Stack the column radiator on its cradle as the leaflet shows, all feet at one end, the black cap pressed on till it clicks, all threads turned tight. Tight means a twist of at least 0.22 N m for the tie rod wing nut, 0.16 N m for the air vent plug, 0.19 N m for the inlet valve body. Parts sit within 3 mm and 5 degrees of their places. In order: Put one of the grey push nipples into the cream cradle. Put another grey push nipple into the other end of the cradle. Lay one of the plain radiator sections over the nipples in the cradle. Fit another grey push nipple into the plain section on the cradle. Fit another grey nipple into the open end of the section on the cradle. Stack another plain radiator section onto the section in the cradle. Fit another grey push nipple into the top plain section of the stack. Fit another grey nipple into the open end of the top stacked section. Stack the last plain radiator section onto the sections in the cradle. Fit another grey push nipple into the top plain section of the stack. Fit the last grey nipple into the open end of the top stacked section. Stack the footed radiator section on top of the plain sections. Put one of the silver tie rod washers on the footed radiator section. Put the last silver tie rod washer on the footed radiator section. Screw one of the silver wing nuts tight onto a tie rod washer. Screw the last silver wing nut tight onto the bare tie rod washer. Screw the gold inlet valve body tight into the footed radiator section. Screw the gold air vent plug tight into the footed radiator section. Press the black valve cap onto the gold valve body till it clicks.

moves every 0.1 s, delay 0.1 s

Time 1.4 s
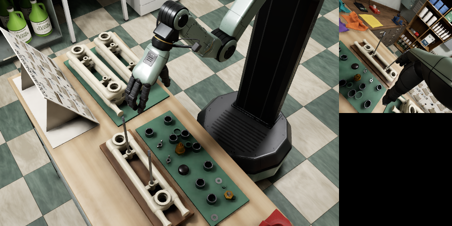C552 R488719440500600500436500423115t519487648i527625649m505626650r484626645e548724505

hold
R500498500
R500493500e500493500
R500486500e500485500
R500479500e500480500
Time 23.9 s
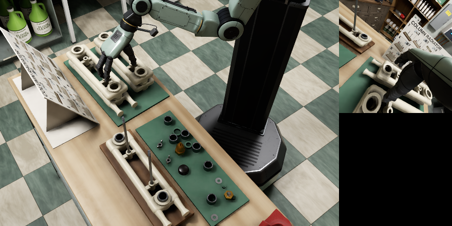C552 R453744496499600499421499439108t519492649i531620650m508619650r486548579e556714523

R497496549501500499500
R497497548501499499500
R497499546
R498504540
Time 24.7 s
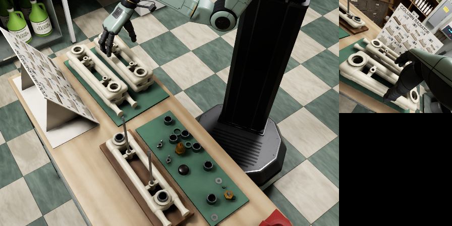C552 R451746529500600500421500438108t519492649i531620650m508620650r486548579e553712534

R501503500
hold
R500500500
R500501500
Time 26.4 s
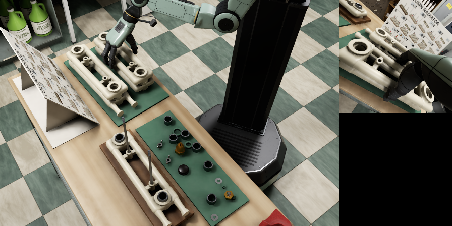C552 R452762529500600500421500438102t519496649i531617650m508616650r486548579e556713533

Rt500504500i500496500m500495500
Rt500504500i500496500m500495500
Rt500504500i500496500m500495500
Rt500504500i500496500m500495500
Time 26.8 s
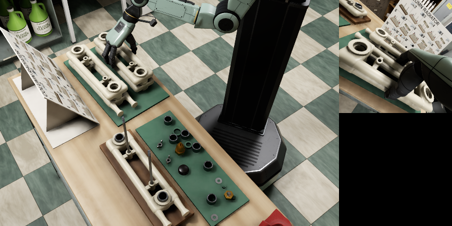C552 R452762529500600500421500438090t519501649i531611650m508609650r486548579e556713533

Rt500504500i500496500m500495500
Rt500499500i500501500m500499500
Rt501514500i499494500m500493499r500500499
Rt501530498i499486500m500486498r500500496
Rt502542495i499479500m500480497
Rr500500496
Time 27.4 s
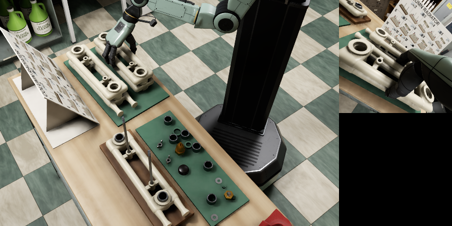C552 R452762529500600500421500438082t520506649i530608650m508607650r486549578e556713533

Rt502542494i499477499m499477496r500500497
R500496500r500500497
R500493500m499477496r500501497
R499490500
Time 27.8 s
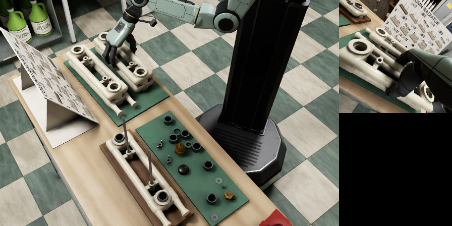C552 R452763529500600500421500439081t519507649i531608650m508606650r486549573e556713533

R500486500500499501500r500501497
R500481500
R500480500r500501497
R500480500
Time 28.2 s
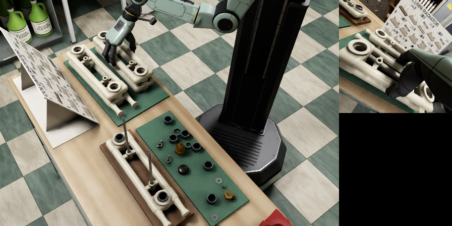C552 R451759529500600500422500438081t519507649i531607650m508606650r486550569e556713533

hold
hold
hold
R502485499
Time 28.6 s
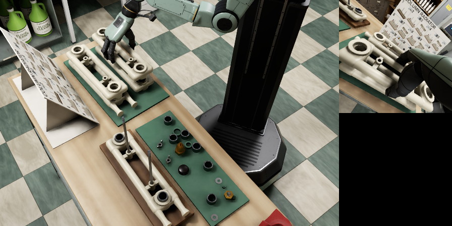C552 R451756529500600500422500438081t519507649i531607650m508606650r486551568e555713533

R503475496
R505469486
R508469474
R509470463500501500500
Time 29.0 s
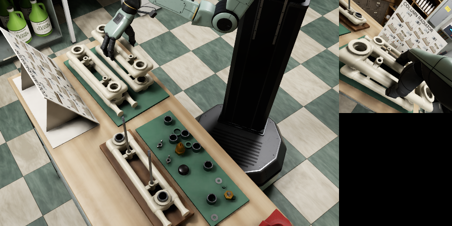C552 R452750527500600500422500438081t519507649i531607650m508606650r486551568e555713533

R510472456
R510473454
R510474454
R510474454499500500500
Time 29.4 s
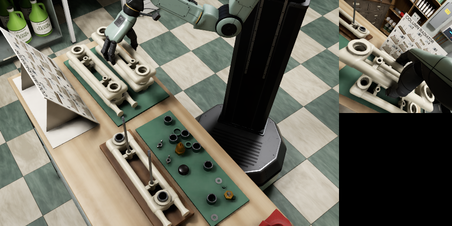C552 R456740509500600501421500439081t519507649i531607650m508606650r486551568e557714527

R510474454
R510474454499501500500
R510474454
R510474454
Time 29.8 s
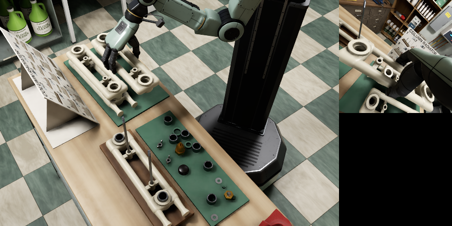C552 R460731488500600500420500440081t519507649i531607650m508606650r486551568e557714521

R509473454
R510473454
R510474455
R510474455499501500500
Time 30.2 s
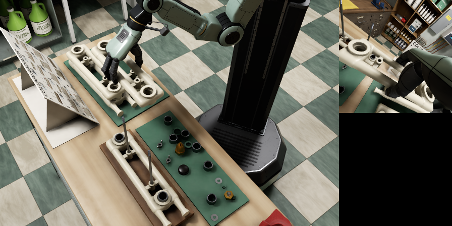C552 R464722467500600500420500440081t519507649i531607650m508606650r486551568e554712512

R510474454
R510474454
R510474454
R509475454
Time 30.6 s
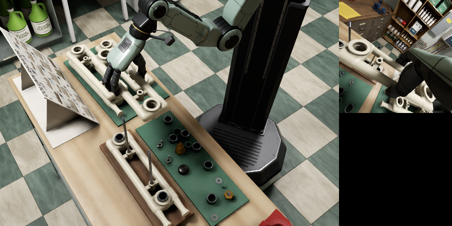C552 R468713447501600500419501441081t519507649i531607650m508606650r486551568e549708502

R509476453
R509479453499501501500
R509482452
R510485452
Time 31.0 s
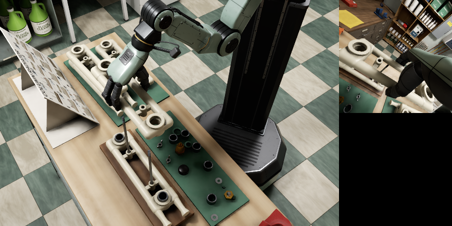C552 R472706426500600500419500441081t519507649i531607650m508606650r486551568e546702489

R509487454499501500500
R508493461
R506499469
R504505484
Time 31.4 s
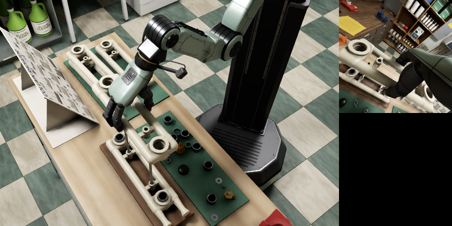C552 R476704405501600500418501442081t519507649i531607650m508606650r486551568e546696478

R502506496
R501503502
hold
hold
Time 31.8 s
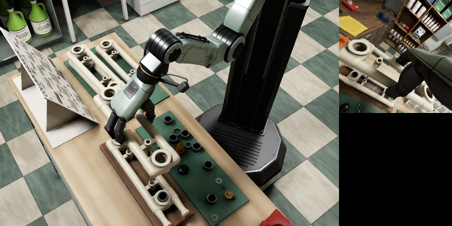C552 R476709400501600500418501442081t519507649i531607650m508606650r486551568e547696476

hold
hold
hold
R502492502
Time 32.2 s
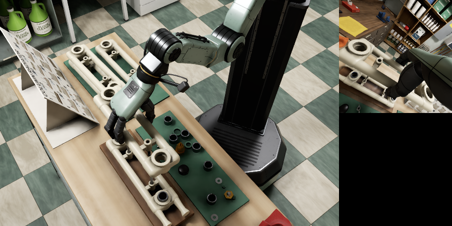C552 R476709400501600500418500442081t519507649i531607650m508606650r486551568e547696477

R503491503
hold
hold
hold
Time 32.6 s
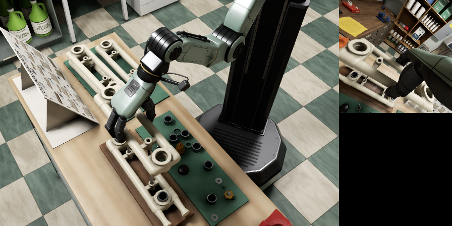C552 R477708401500600499418500442081t519507649i531607650m508606650r486551568e548696477

R501498502
R502501502500501500500
R502502501
R502499500
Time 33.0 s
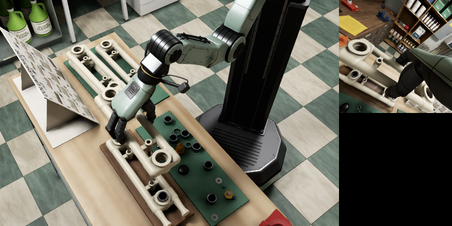C552 R477710401501600500418501443081t519507649i531607650m508606650r486551568e548697477

R502499501
R501500502
hold
hold
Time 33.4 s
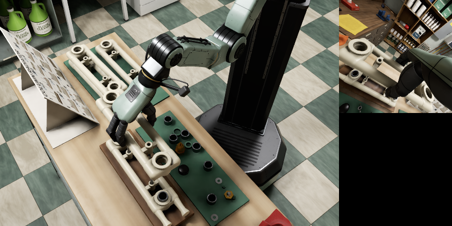C552 R477713401501600500418501443081t519507649i531607650m508606650r486551568e549698478

hold
R502503501
R502514501
R502524502
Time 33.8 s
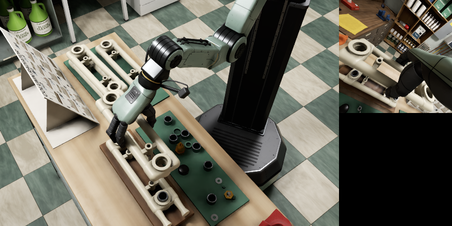C552 R477716401501600500418500443081t519507649i531607650m508606650r486551568e549698478

R501528501
R501531502500500501500
R501531502
R501530501
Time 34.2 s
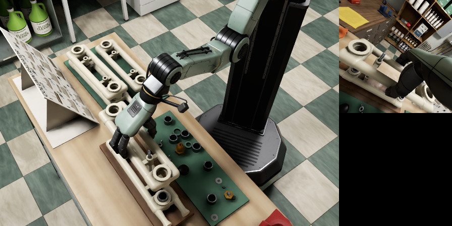C552 R477731401501600500418501443081t520507649i531607650m508606650r486551568e553702482

R501530501
R501529501
R501528502500500501500
R501523502
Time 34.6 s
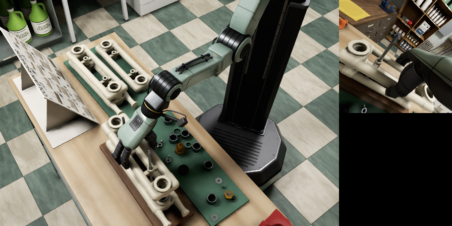C552 R477749401500600501418501443081t520507649i531607650m508606650r486551568e556705485

R501516501
R501509501
R501505501
R501503501
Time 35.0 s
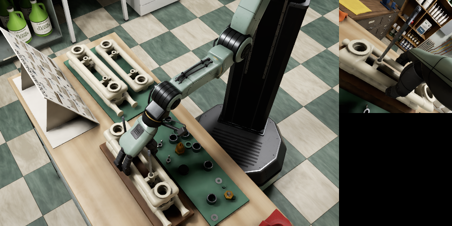C552 R477757401500600501418501443081t520507649i531607650m508606650r486551568e556705486

R501502501
R501499501
hold
hold
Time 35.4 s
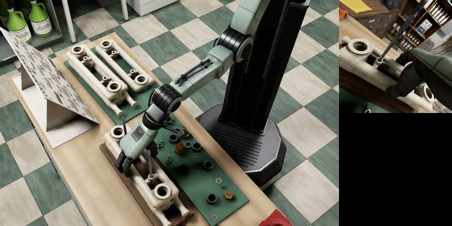C552 R477759401500600500418500443080t520507649i531607650m508606650r486551568e557706486

R501500501t501522499i499489500m500489499r500501500
Rt500499500i500499500m500499500r500500499
Ri500501500m500501500r500499500
Rr500499500
Rt500501500i500501500m500501500
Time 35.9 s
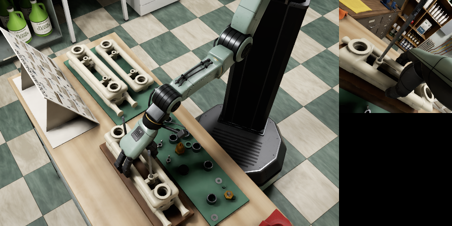C552 R477759401500600500418500443085t520504649i531609650m508607650r486550567e556705486

Rt500501500
Rt500496500i500504500m500505500r500500501
R501500501t500491500i500508500m500509499r500499506
Rt500490500i500509500m500511499r500499509
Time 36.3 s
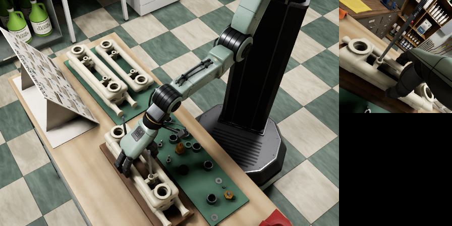C552 R477759401500600500418500443088t520503649i531612650m508610650r486550568e557706486

Rt500494500i500505500m500506500r500498507
Rt500499500i500499500m500501500r500499506
hold
R500496500
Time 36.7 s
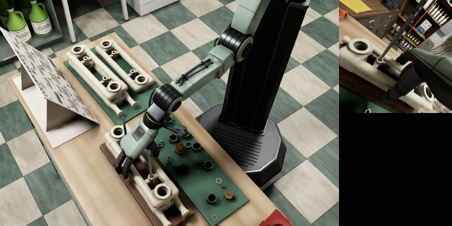C552 R477759401500600500418500443106t519494649i531619650m508619650r486548577e557706486

R500490500
R500484500
R500479500r500500501
R501478500t500503500i500495500m500496500
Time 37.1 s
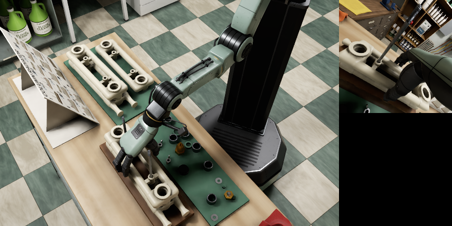C552 R477756401500600500418500443104t519495649i531617650m508618649r486548579e557706486

R502481500t500507500i500492500m500492500
R508484501t500509500i500490500m500490500
R517485503500501500500t500510500i500490500m500489500
R528489505500502501500t500510500i500490500m500489500
